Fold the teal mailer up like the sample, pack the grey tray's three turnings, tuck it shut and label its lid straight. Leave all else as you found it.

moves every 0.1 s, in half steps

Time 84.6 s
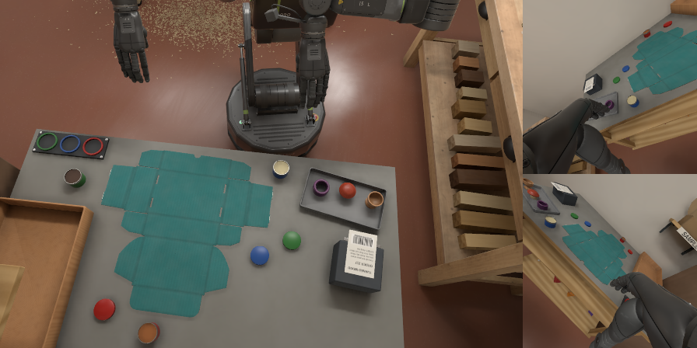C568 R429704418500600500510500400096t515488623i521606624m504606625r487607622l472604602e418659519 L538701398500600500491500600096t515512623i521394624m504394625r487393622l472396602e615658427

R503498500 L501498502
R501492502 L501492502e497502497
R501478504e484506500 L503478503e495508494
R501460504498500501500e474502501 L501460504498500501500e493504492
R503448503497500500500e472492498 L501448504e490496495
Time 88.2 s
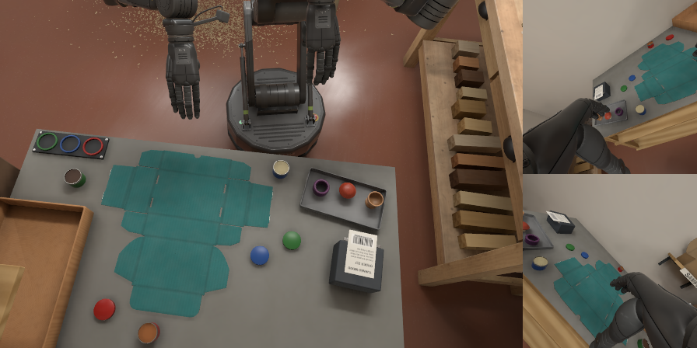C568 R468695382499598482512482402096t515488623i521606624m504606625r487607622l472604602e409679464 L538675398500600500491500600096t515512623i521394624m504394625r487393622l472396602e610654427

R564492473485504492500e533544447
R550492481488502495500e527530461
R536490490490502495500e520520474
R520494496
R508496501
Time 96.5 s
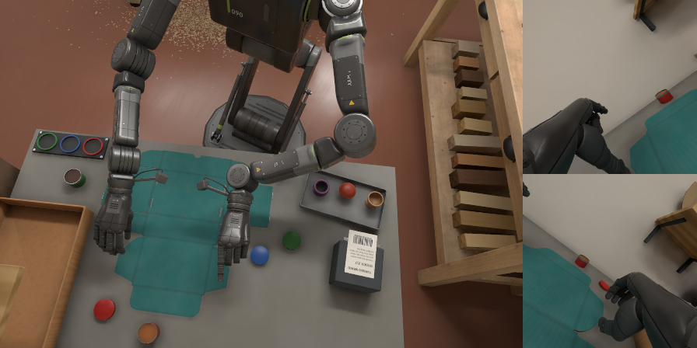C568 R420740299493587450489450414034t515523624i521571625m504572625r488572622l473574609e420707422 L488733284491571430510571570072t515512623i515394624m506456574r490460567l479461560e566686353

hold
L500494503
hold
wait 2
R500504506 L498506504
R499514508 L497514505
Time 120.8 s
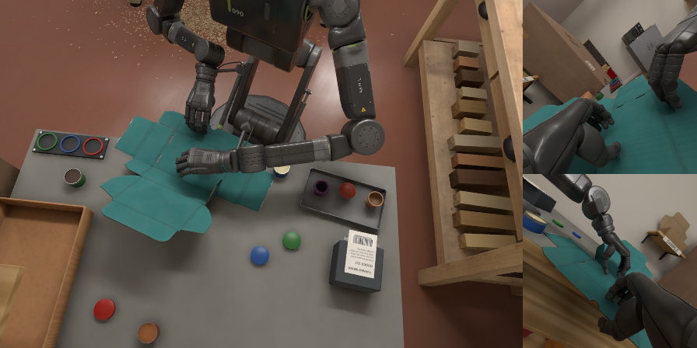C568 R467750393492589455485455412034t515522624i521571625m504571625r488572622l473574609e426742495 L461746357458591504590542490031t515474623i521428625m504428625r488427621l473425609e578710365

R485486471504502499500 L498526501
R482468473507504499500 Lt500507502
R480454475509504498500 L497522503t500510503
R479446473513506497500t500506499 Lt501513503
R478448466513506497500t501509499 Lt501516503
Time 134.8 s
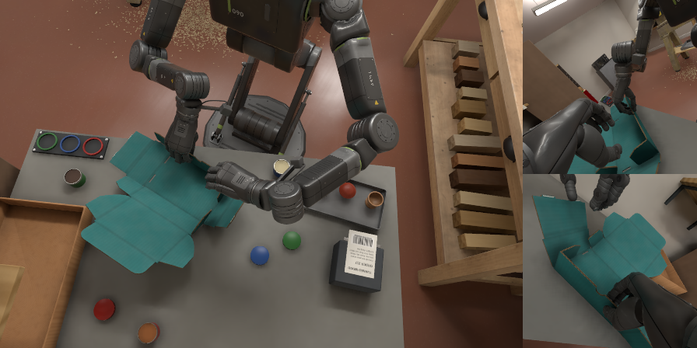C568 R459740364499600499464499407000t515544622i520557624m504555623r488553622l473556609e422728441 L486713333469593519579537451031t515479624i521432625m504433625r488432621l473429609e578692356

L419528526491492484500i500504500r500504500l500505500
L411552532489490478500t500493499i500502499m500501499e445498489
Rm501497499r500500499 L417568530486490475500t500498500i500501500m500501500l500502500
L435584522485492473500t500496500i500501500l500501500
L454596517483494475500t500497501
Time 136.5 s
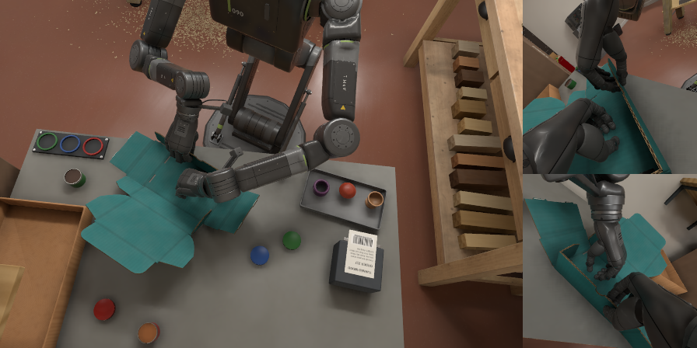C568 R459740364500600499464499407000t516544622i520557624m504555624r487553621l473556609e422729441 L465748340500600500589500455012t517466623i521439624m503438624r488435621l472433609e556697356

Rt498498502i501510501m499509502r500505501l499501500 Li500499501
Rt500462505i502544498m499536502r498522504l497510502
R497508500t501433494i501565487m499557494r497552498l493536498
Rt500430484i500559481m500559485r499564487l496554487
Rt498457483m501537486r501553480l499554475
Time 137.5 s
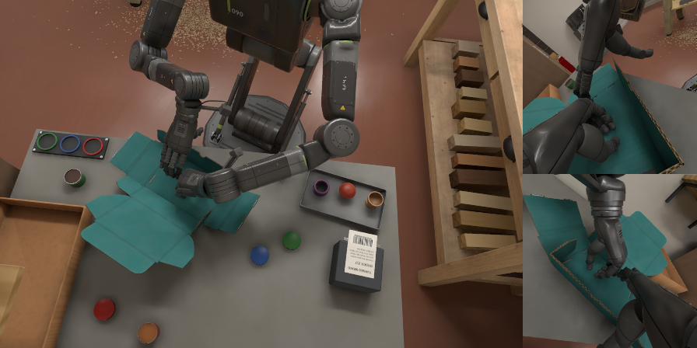C568 R458741364500600500464499407096t515468610i520627609m504626613r487627608l471619590e422729441 L465748340499600500589501455013t517467623i521440624m504437624r488435621l472433609e556697356

R484464503502500499500m500488509r500487510l502489511 Li500497501
R466450503503504497500t500509506i501489508m500488508r500487509
R443448499506508498500i500489507m500493505r500494504l500495504 Lt498502501
R423458490507514496500t500503502i500496503r500494503l500496503 Lt498503501
R406470484510518494500t500503502i500496503m500497502r500496502
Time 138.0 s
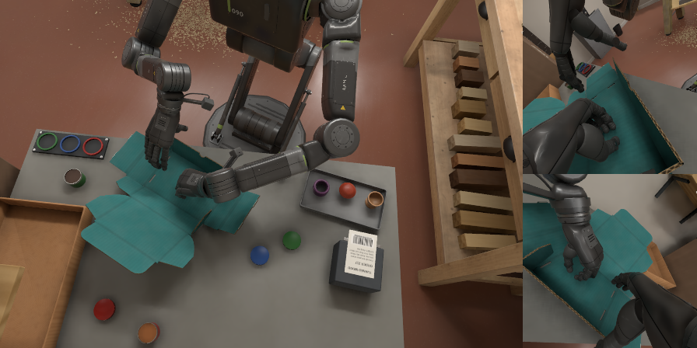C568 R446730364502600504458504410096t515480619i521612621m504612622r487612619l472608600e418724439 L465748340500600500589500455013t517466623i521440624m504437624r488435621l472433609e556697356

R399474479510520494500t500504503i500498502
R398476477512520495500t500501501i500496502m500498501
R397476476512520495500t500508502i500491503m500495501
R401484472510518494500t500502501i500499500m500499500l500501499
R409500465512516492500e478462484
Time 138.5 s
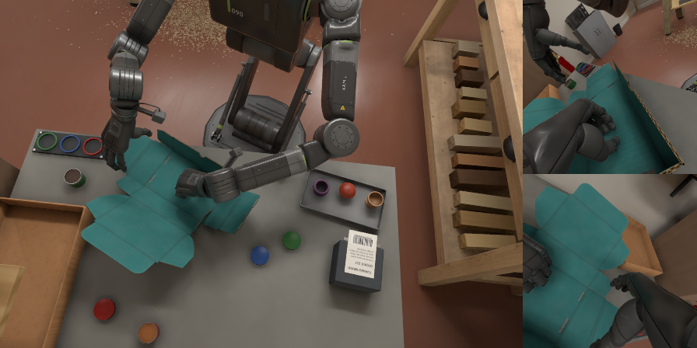C568 R422725358510599513444516419096t515486622i521606624m504608624r488610620l472607601e411716436 L465748340500600500589500455013t517466623i521440624m504437624r488435621l472433609e556697356

R428522460512510492500l500500499
R446542454510506494500 Lt498503501
R466554458509502495500l500501499
R479556470506500498500
R496550483502500499500l500501499
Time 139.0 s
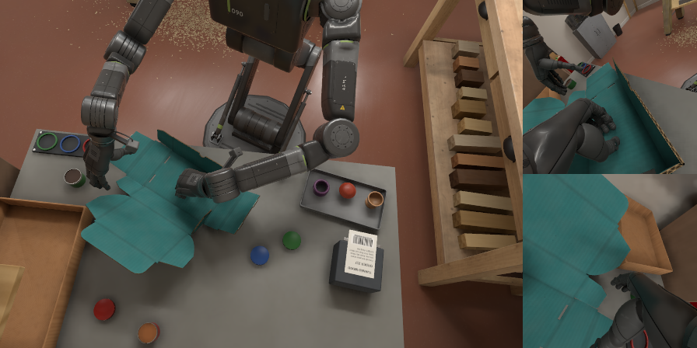C568 R411736349515597521442526423096t515484621i521608623m504609624r488610620l473603603e411711431 L465748340500600500589500455013t517466623i521440624m504437624r488435621l472433609e556697356

R509546495499500498500
R523534499495502494500l499501499 Lm500499501
R534520497489504488500
R540506494484508479500l499503498
R543496497479508473500
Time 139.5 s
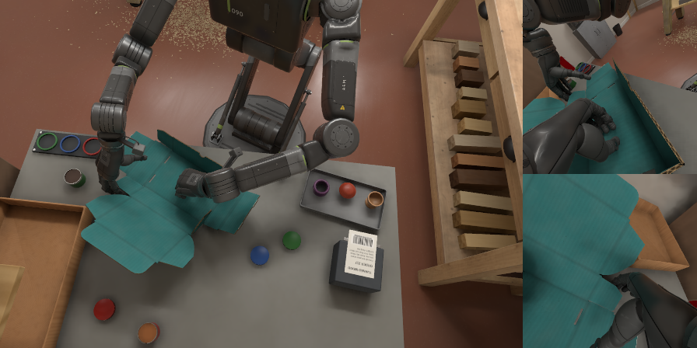C568 R417742348524596514442526423096t515484622i521608623m504609624r488610620l473601604e415717434 L465748340500600500589500455013t517467623i521440624m504437625r488435621l472433609e556697356

R541490507478506469500t500498499i500503499m500503499r500503498l499510494
R537484518478504469500
R532482528479502470500t500495497i500504497m500505497r500505497l499507496
R528484529481500472500t500495497i500504497m500505497r500505497l500504497
R524490527485498476500i501502498r500503498l500503497
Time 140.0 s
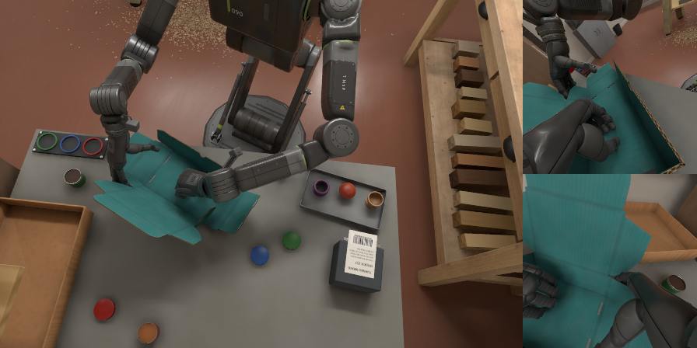C568 R427738352550587495446526420096t515479619i520617618m504615620r487615617l472611598e417726443 L465748340500600500589500455013t517467623i521440624m504437625r488435621l472433609e556697356

R521494521487498479500t500495497i501505495m500506496r500506496l500507494
R520498517491498484500i502502497m500504497r500504497l499505496
R519500515492498488500t499492495i502506493m500508494r500508494l499507493
R520500514494500490500t497496497i503502497m500504497r500504497l499503497
R520500514t500491492i503506493m500508493r500508494l498507493
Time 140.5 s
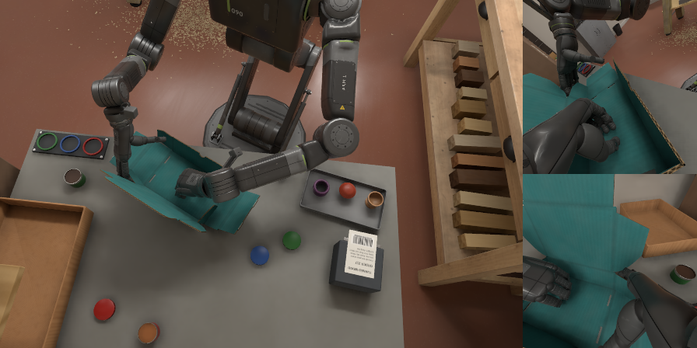C568 R432738356560579488449526418096t513472614i520625610m504623615r487623611l471618592e419732451 L465748340500600500589500455013t517467623i521440624m504437625r488435621l472433609e556697356

R520500511496502495500t501495495i503504496m500504496r500504496l499504496
R518500508t502494494i503506494m500507494r500507494l498507491
R512500505499500498500t501497496i503504497l499505493
Ri503502499l499505493
R504498499l499503495
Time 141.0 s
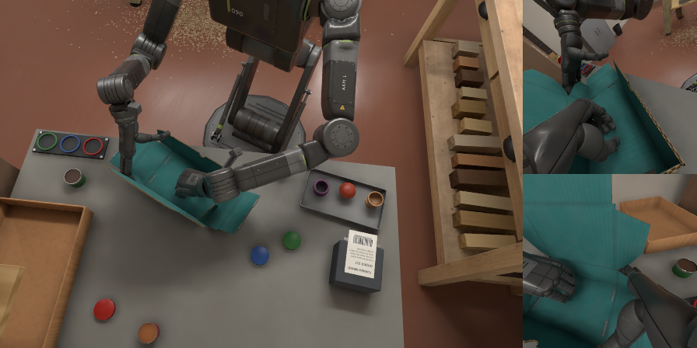C568 R435738358561578487449526418096t515464606i521634602m504631608r487631604l469625583e420734453 L465748340500600500589500455013t517467623i521440624m504437625r488435621l472433609e556697356

Ri502498503l499503495
Ri502497504
R503498497498498501500i502496504
R507504502495500504500i502495505l500501498
R512508508492502507500i503495505l500501500
R515512511489502509500i503495505l500500501
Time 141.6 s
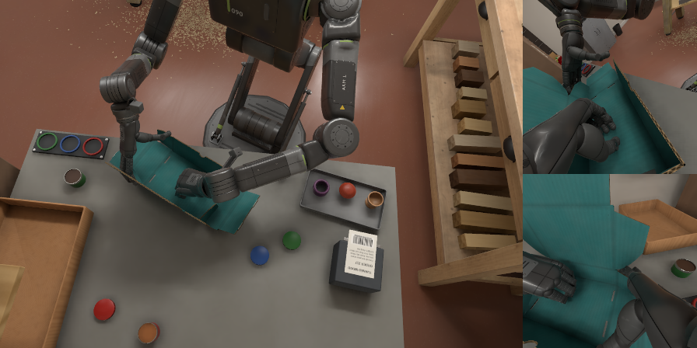C568 R435738358560578484447524418096t515464606i521633604m504631608r487631604l469625583e421735455 L465748340500600500589500455013t517467623i521440624m504437625r488435621l472433609e556697356

R515514511488502511500i502494505
R514512509488500511500i502493505
R510510505490498506500t500502503i500495504m500497503r500497503l501498503
R506508500493498504500t500508508i499497502m500491508r500491507l502494506
R503506497494498502500t500512510m500488510r500487510l502491510
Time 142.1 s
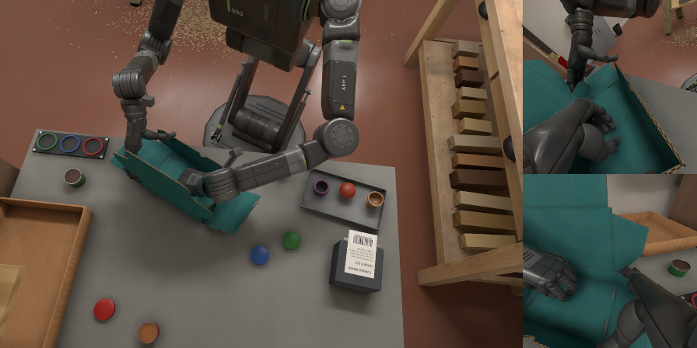C568 R436741360554580474444511418096t515464607i521632605m504629610r487628607l470622587e424739462 L465748340500600500589500455013t517467623i521440624m504437625r488435621l472433609e556697356

R500506494496498501500t500506505i500495503m500500498r500497503l500499502
R498506489495498497500t499503501i501495503
R495506486493498492500m501503495
R494504484491498489500t497504501i502497502m500500499l500501499e497502508
R495504486487496488500t496506504i502497503m500498502r500499500l501499501
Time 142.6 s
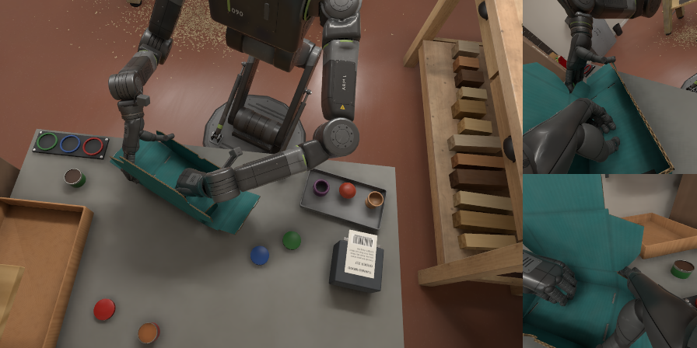C568 R435740358559575471446510417096t517464607i520629607m504629608r487625610l470620589e423739463 L465748340500600499589500455013t517467623i521440624m504437625r488435621l472433609e556697356

R497506487484496485500
R499506490484494485500t498505504i501497502
R503508492484494485500i501497502l500501500
R506508492484494488500
R508508493485494489500 Lt498503501i500496501
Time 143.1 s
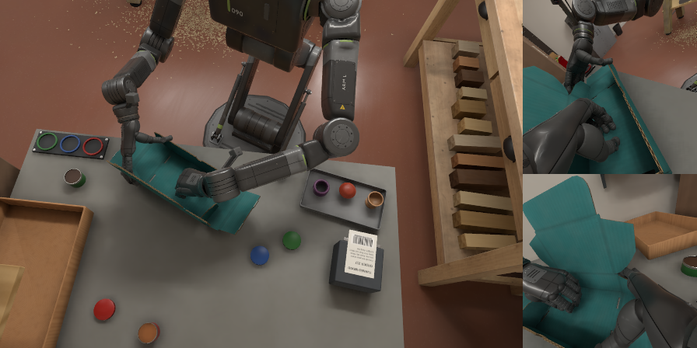C568 R435739356570562465450508414096t519465608i518628608m504627611r487623611l471620590e424740466 L465748340500600499589500455013t517467623i521440624m504437625r488435621l472433609e556697356

R508508493489494494500t496505503r500499501l500499501 L503504500t498507501i500493501m500495501r500496500l500496500
R506506495492496497500t496506504i503497503m500499501 L506488500t498514501i500486501m500488501r500490500l500490500
L509460498504502505500t498518501i500483501m500488501r500488500l500487500
R504506499t496508505i502496503m500498501 L513430497508504512500i500487500m500488500r500489500l500489500
Rt496508505i501496502m500498501r500499501l500499500 L519418497511506522500t500507500
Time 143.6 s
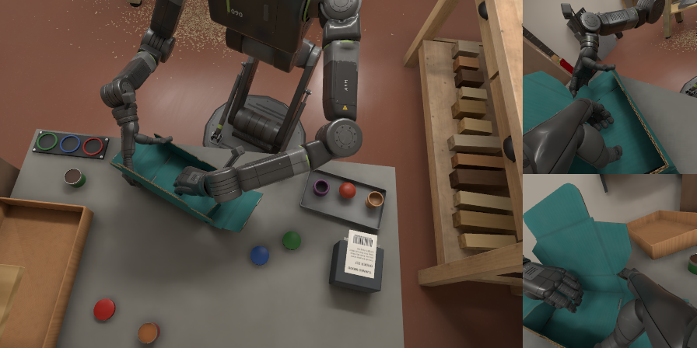C568 R436739355574557464452507413096t520466609i520626610m504626611r487622612l471618592e425741466 L466742340497600502589504454044t515483625i521423626m504424626r488423622l472420610e558695355

L527422495514508528500
L535432491518508530500
Rt495506504 L541438486517508528500e540498503
Rt495507504 L557450474511506519500
Rt495507504i500497502 L573460462506504510500
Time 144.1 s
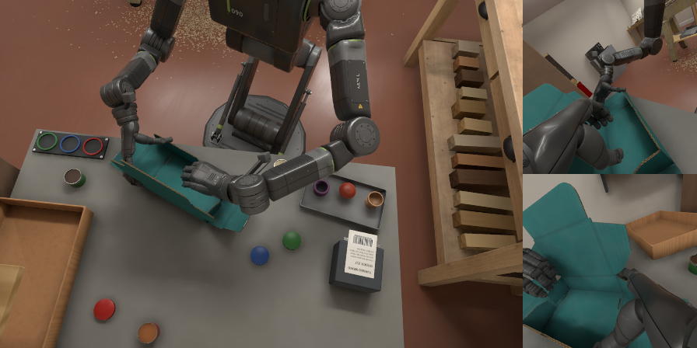C568 R436739356574557464452506412096t520468611i521625611m504624612r487622612l472615594e425740466 L474725337475596514582528450050t515485625i521421625m504421625r488420621l472418610e569694355

Rt495507504m500499501 L585470452504502505500
L592474447
L595478444
Ri500496502r500499501l500502498 L595484444e535478501
L595500444e528480502
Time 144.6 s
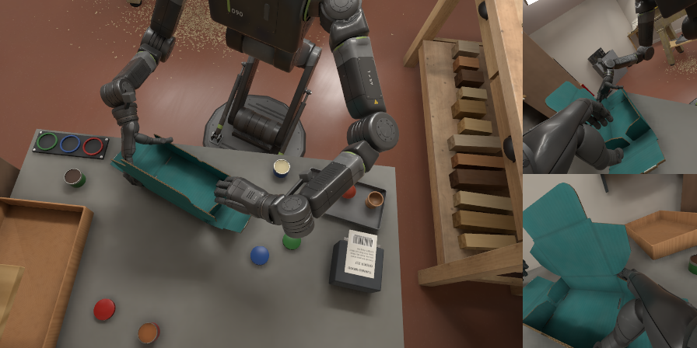C568 R436739356574557464452506412096t520469611i521624611m504623613r487621613l472615594e425741466 L497719324473595516581531450050t515485625i521421625m504421625r488420621l472418610e579691356

L592514447e520486501
L586524449
L578526453
L549516471
Rl499501499
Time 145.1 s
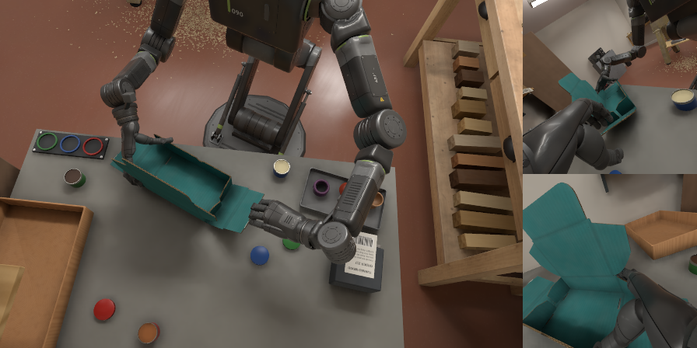C568 R436739356574557464452507412096t520469611i521624611m504623613r487621613l472615594e425740466 L517724312473595516581532450050t515485625i521421625m504421625r488420621l472418610e581689356

Ri501497502
hold
Rm500499500
Rt494508504i500496502 L503502503497498497500
Rt494509505m500499501 L510510505496498493500
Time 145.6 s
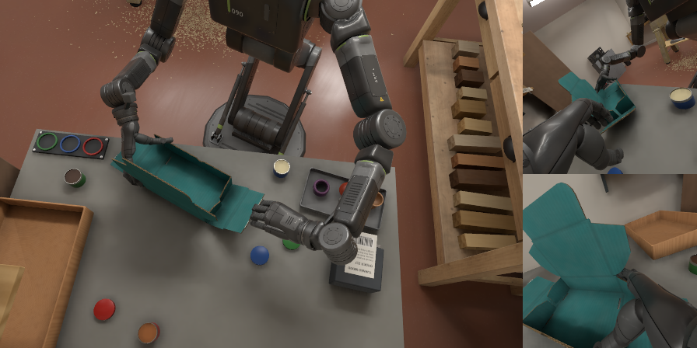C568 R436739356574557464452507412096t520469611i521623612m504623613r487621613l472614595e425740466 L517724312474595516581530450050t515485625i521421625m504421625r488420621l472418610e582689356

Ri500495503m500499501 L515528508494496490500
Rt495510506 L515548511494496490500
Rt494511506i500494503m500498501r500499500l500501499 L505552514495496491500
Rm500498501 L482538519
L462512523500500500500
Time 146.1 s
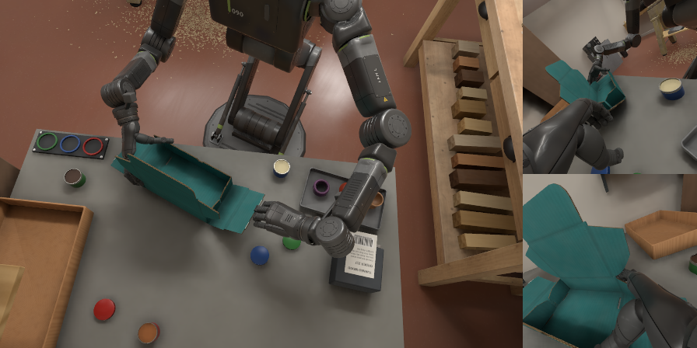C568 R436739356574557464452507412096t521471614i521621613m504621614r488620614l472614595e425741466 L519734314481597511585522452050t515485625i521421625m504421625r488420621l472418610e586692359

Rt493510505i501497502 L450486528503500503500e497502500
L442472534504500507500e497498497
Rt493511505i501496502l500501499 L441468536505502509500m500493502
Rt492510505m500498501 L444466533505502509500m500492502
L444468533505500506500m501494501
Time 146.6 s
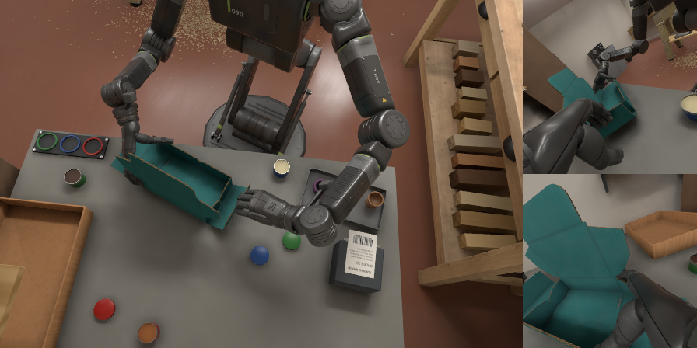C568 R436739356574557464452506412096t521472614i521621613m504621615r488620613l472613596e425741467 L507727321474596514583529452049t515486625i521421625m504421626r488420621l472418610e585692359

Rt492510505i501495503m500497501 L441474536m501496500
Rt492511505i501494503 L438478535
Rt493512505 L429484541m500490501
Rm501496502 L423494543m500487502
Rt494515507i501489506m501492504r500497502l499499501 L432506535m500493501e471504494
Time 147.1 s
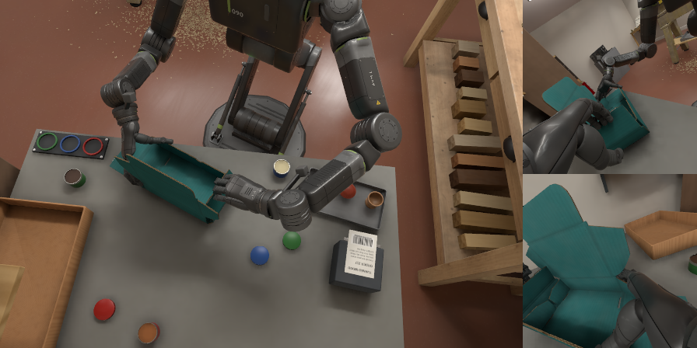C568 R436739356574557464452506412096t520473614i521622613m504622614r488620613l472613596e425741467 L493723328473595515583531453050t515486625i521421625m504419625r488421621l472418610e580694357

L440518529m500496501
Rt493516507m500492503 L449532521
Rt493518508i501489505l500502499 L458544516m499499500
L470544511
Rt494519508i501488505m500492503r500499501 L481534506m499500501
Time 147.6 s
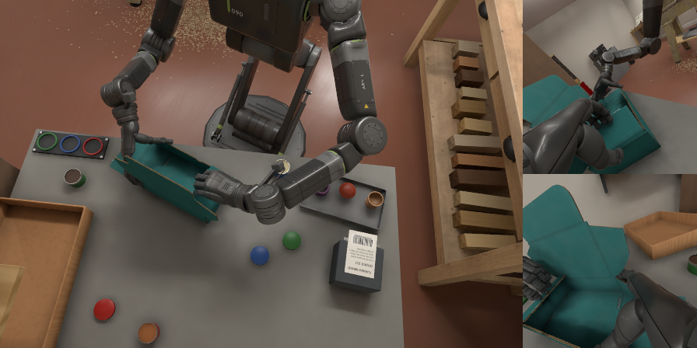C568 R436739356574557463452506413096t520473615i521621614m504620616r488617615l472612597e425741467 L479731334473595516583531453051t515486625i521421625m504418625r488420621l472418610e572697357

L491518502
Lm500500501
Ri501489505r500495502 Lt500495500i500502500r500504500l500503500
Lt500490499i500504500m500502499l500504500
Lt501485498i500507500m500504499
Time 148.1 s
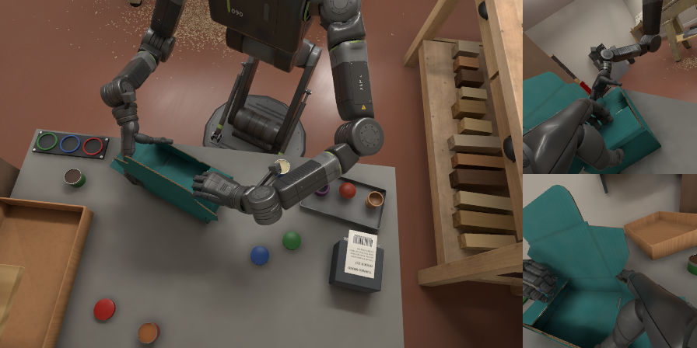C568 R436739356574557463452506413096t520473615i521621614m504620616r487616616l472612597e425741467 L478733334473595515583531453051t515487625i521422625m504418626r488423622l472421610e571698357

Lt501486498
Rt493518507 Lt500489499i500505500r500502500l500502500
Lt500493499i500502499
Lt500495500i500500499m500499500
Lt500496500
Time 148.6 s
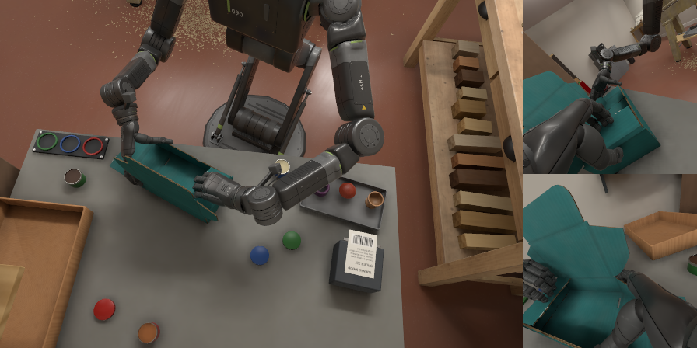C568 R436739356574557463452506413096t520473615i521621614m504620616r487616616l472612596e425741467 L479733334473595515583531453046t515484624i521424625m504422625r488426622l472424610e572698357

Lt500494499i500501500
Rt493516507m501491503r500496502 L500502500497502497500t501485498i500505500m500502500
L500508497496504493500t502475495i500510499m500505499
L499514493492504488500t502472493i500513498m500506499
L498518491491506484500t502472492i500514497m500507499
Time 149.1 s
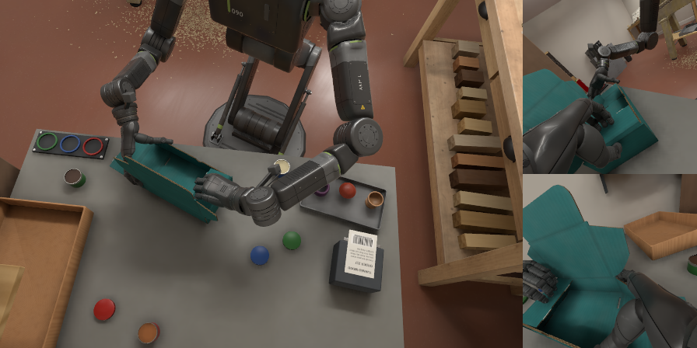C568 R436739356574557463452506413096t520473615i521621614m504620616r487616616l472612596e425741467 L479735333478597513583526451033t517475623i521429625m504425624r488426622l472424610e570697357

Rt493516506r500497501 L493520492489506481500t501476493i500513497m500507499r500505500l500505500
L492524491487508479500t499483496i499511498m500504500
L491526492486508481500t497490498i499508499m500501500
L489528491486508481500t497490498
Rt492514506m500490503r501496502 L492526491487506482500t498486496i500509498m500503500r500503500l500503500
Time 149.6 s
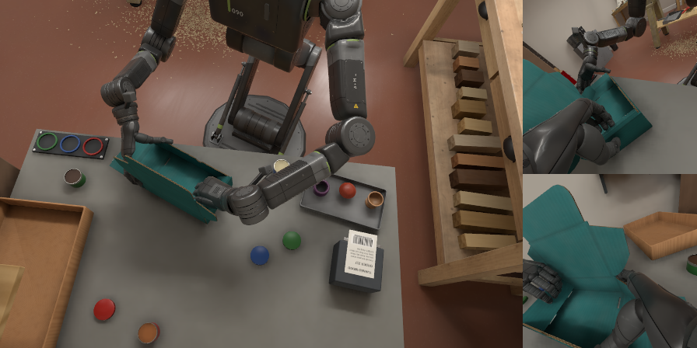C568 R436739356573557463451506413096t521473615i521622614m504621616r487616616l472612596e425741467 L479739330494600504583507445021t518469622i521434624m504430624r488430622l472428610e563694355

L496526493488506484500t498484495m500504500r500504500l500504500
L500522494491504487500t499482494i500509498m500504499r500504500
Ri501489505m501490503r500497501 L502520496494502490500t499482494i499508498m500504499r500503500l500503500
L502518496495500494500t500482494i499508498r500502500l500503500
L503516497496500495500t500483494i500509498m500503500r500502500
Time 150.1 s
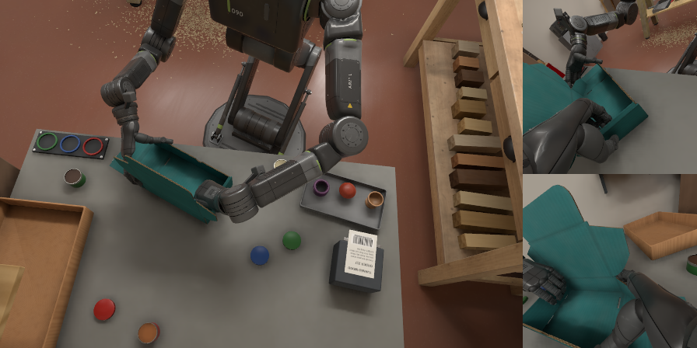C568 R436739356573557463451506413096t520473615i521622614m504620616r488616616l472612596e425741467 L480743329504600497582495442011t518463621i521438623m504436623r488435622l472433610e560693354

L503514497i500510498m500502500r500502500l501502500
L505512496t499483494i500511497m500502500r500502500l501502500
L506512498t499483494i499513497m500503500r500503500l500502500
L507512496i499513496l500502500
L505514496i499514496m500504499r500502500l500502500
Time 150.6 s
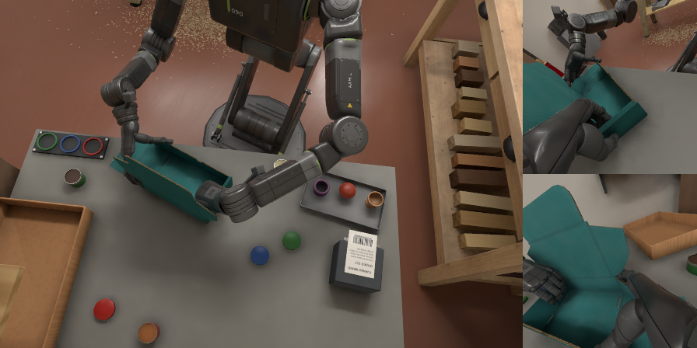C568 R436739356573557463451506413096t520473615i521622614m504620616r488616616l472612596e425741467 L480743328505600496582494442008t517461621i521438624m504438624r488439622l472437610e560693354

Rm501489503r500496502 L505516496t499483493i500515495r500502500l500502500
L503522497e497500500
L502526496
Rr500497501 L502524496
L503522497
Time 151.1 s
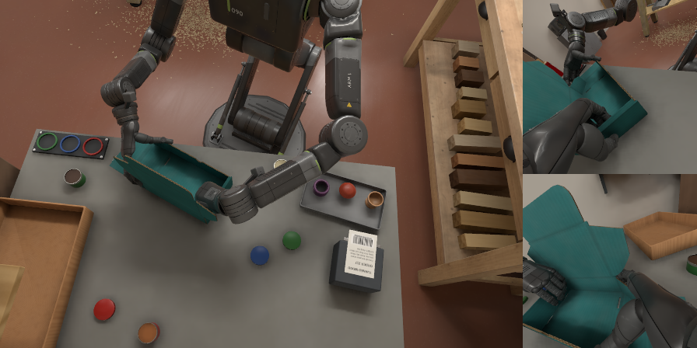C568 R436739356573557463451506413096t520473615i521622614m504620616r487616617l472612596e425741467 L480745328504600496582494443007t517462622i522439624m504439623r488441622l472439610e559692354

Lt501481492i499513496
hold
hold
L504520499500502497500t500482493i499512497m500502500
R506508498500498503500t497509504i501493503m501492502 L503524500502504499500t500483494r500503499
Rt498503501i500498501m500497501r500499500l500501500 L503530500504504502500t500484494i499511497
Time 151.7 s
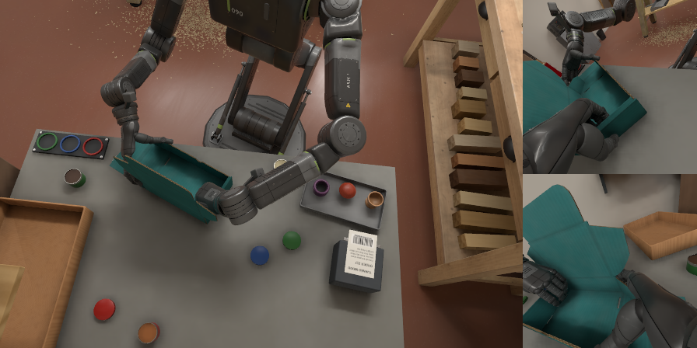C568 R436739356573557463451506413096t521473615i521622613m504621616r488616617l472613596e425741467 L479746328504600497581495441008t518462622i522438625m504439623r488441621l472439610e559693354

Rt500499500i500501500m500501500r500501500 L503532500504506505500m500502500
R506506495504498505500t499498499i500501499m500501499r500501499l500501499 L503532500504506505500r500501500
R505506493508496509500t498497498i500501499m500501499r500501499l500502498 L501530502504506505500
R503504495511496512500t498497498i500501498m500501498r500501498l500503498 L501528502504506502500
R500504497513496515500t498495494i501505495m500505495r500505496l500505495 L501528502503504500500t500484494i499510497
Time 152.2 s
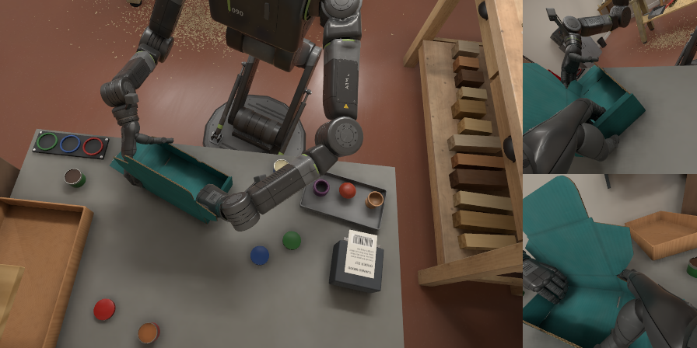C568 R436740356571563467453508412096t521469612i520625611m504624614r487620614l472615594e424739465 L479748328499600500578501438008t518464623i521439624m504440624r487443621l472439610e557695355

R494502500517498522500t495493492i502506494m500508492r500510491l499509491
R487500506519498528500t494495492i502506494m500507494r500510491l498510489
R484500512522500531500t494497494m500503498r500508493l498507492
R482500516520500533500t497499498r500503497
R487502519519500534500t501499500i500500501
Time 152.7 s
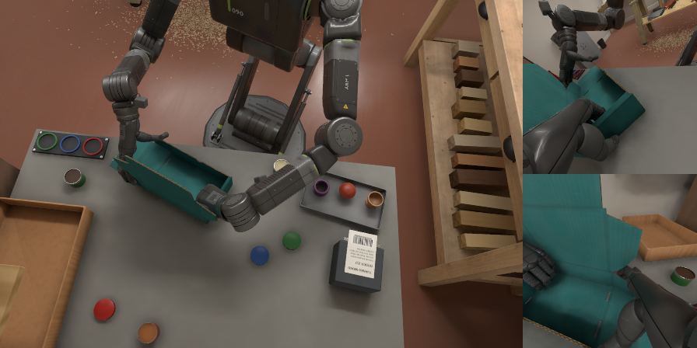C568 R432741359553582480451510414096t513464605i522632604m504631608r487631604l469626583e418735461 L479748328499600501578501438009t518464623i521440624m504441624r487443621l472439610e557695355

R494506521515498532500i500498502l500500501
R500512516508498530500
R502516511498498525500t500503503i500496504m500497503r500497503l501498503
R503514503495498518500t500509508i499499501m500491507r500492508l502494508
R499512498495498512500t500512510m500488510r500489510l502491510
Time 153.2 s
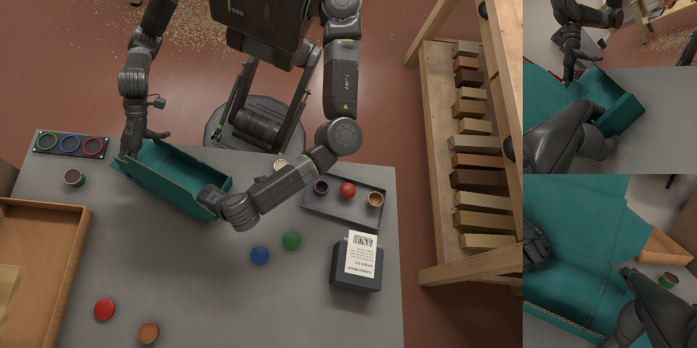C568 R432743363534592482450501413096t515468610i521630607m504625613r487626609l471621588e416734462 L479748328499600501578501438009t518464623i521440624m504441624r487443621l472439610e557695355

R498504494t500502503m500488509r500488509l502490510
R496500493t500494495m500488509r500487509l501490509
R498498491500500500500t500498498i500498502m500500499r500500499l500500499
R498496491t500510505i500495504r500504497
R499494493t500521511i500492505
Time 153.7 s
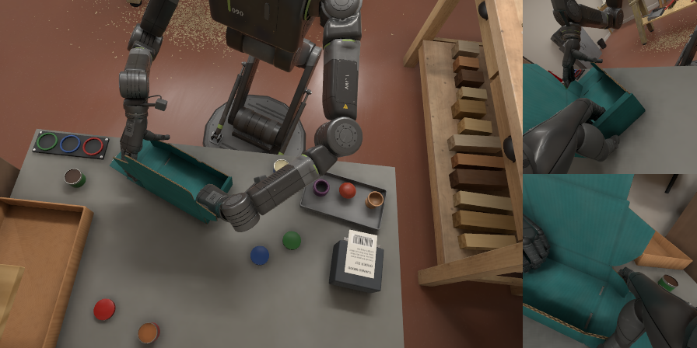C568 R431743361532593481450499413096t515469612i521628608m504619618r487618615l472613596e416734462 L479748328499600501578501438009t518464623i521440624m504441623r487443621l472439610e557695355

R498494491i500492504m501498499
R498496491t500506503i500493505m500493503r500499501l500502499
R498496491t500498499m500494503r500496503l500499501
R498494491498500501500t500497499m500496503
R498494491t500501500i501497502m500497502r500496503l500497503
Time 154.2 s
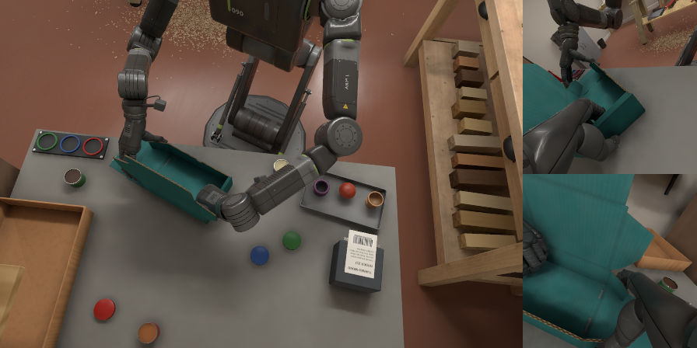C568 R431742360531593480450499413096t514480618i520620614m504614620r487616616l472613596e416734460 L479748328499600501578501438009t518464623i521440624m504441623r487443621l472439610e557695355

R498494491t501504502m500497502r500497502l500497502
R499496493t501505502i501498502m500497502r500497502l500497502
R501496492t501505502i501498502m500497502r500497502
R502496490501500504500t501506502i500497502m500496502l500498502
R509496486505500514500t502508503i500496502m500495502r500497501l500498502
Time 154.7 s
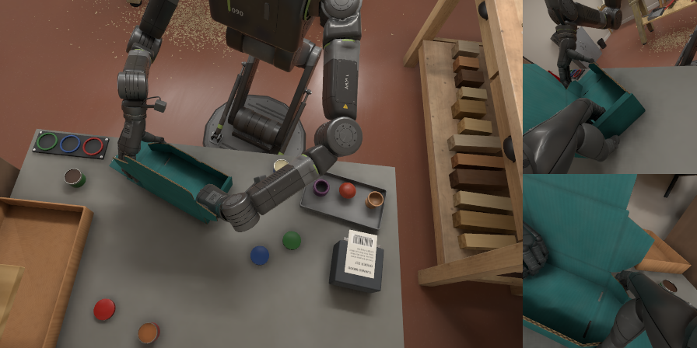C568 R431741358529594481450498413096t513483619i520617617m503610623r488612619l472609599e416733458 L479748328499600501578501438009t518464623i521440624m504441623r487443621l472439610e557695355

R521496482512500526500t503510504i500496502m501495502r500497501l500497502
R534498475516502534500t504510504i500495503m501496502
R547498469517502538500t506511503i502495502m500496501r500498501l500498501
R559500464514500531500t504512503i504492504m500496501r500498502l500498501
R568500459511496522500t505513503i505490505m501494502r500496502l500497502e527476434
